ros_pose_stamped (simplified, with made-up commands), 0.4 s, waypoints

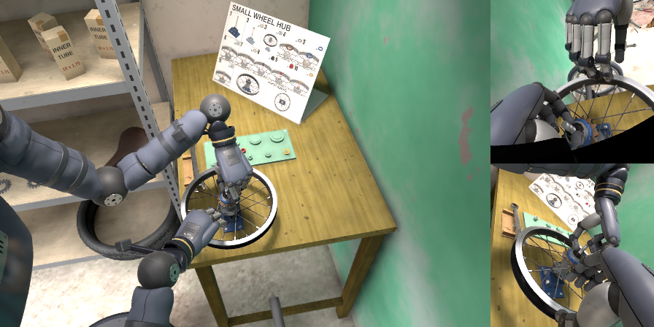R 404 165 115, 18 29 -94, 50 80 34, 40, tips 15 20 124, 21 75 125, 4 74 126, -12 75 122, -27 77 109. L 477 261 110, -12 -7 -99, -32 95 -3, 5, tips 23 -33 107, 18 -59 109, 7 -45 62, -10 -43 56, -22 -42 51. Base. Camera 475 -289 897, 6 63 -77, 98 -17 -6
right_pose: {position: {x: 0.4040, y: 0.1646, z: 0.1150}, orientation: {x: 0.273, y: 0.946, z: 0.166, w: 0.047}}
right_gripper: {position: 0.0398}
right_thumb: {thumb_x: 0.0148, thumb_y: 0.0196, thumb_z: 0.1240}
right_index: {index_x: 0.0209, index_y: 0.0746, index_z: 0.1253}
right_middle: {middle_x: 0.0039, middle_y: 0.0742, middle_z: 0.1255}
right_ring: {ring_x: -0.0124, ring_y: 0.0750, ring_z: 0.1215}
right_little: {little_x: -0.0271, little_y: 0.0769, little_z: 0.1091}
left_pose: {position: {x: 0.4772, y: 0.2607, z: 0.1098}, orientation: {x: 0.162, y: -0.984, z: 0.024, w: 0.066}}
left_gripper: {position: 0.0048}
left_thumb: {thumb_x: 0.0227, thumb_y: -0.0326, thumb_z: 0.1072}
left_index: {index_x: 0.0180, index_y: -0.0595, index_z: 0.1087}
left_middle: {middle_x: 0.0067, middle_y: -0.0452, middle_z: 0.0623}
left_ring: {ring_x: -0.0100, ring_y: -0.0434, ring_z: 0.0557}
left_little: {little_x: -0.0218, little_y: -0.0415, little_z: 0.0512}
base: {forward: 0.0000, left: 0.0000, turn_left: 0.000}

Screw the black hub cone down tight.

right_pose: {position: {x: 0.4040, y: 0.1647, z: 0.1152}, orientation: {x: 0.273, y: 0.946, z: 0.166, w: 0.047}}
right_gripper: {position: 0.0403}
right_thumb: {thumb_x: 0.0149, thumb_y: 0.0187, thumb_z: 0.1243}
right_index: {index_x: 0.0209, index_y: 0.0748, index_z: 0.1252}
right_middle: {middle_x: 0.0040, middle_y: 0.0740, middle_z: 0.1252}
right_ring: {ring_x: -0.0123, ring_y: 0.0744, ring_z: 0.1215}
right_little: {little_x: -0.0271, little_y: 0.0771, little_z: 0.1090}
left_pose: {position: {x: 0.4761, y: 0.2610, z: 0.1085}, orientation: {x: 0.160, y: -0.985, z: 0.024, w: 0.067}}
left_gripper: {position: 0.0145}
left_thumb: {thumb_x: 0.0193, thumb_y: -0.0261, thumb_z: 0.1066}
left_index: {index_x: 0.0167, index_y: -0.0669, index_z: 0.1083}
left_middle: {middle_x: 0.0067, middle_y: -0.0437, middle_z: 0.0678}
left_ring: {ring_x: -0.0100, ring_y: -0.0419, ring_z: 0.0592}
left_little: {little_x: -0.0213, little_y: -0.0400, little_z: 0.0542}
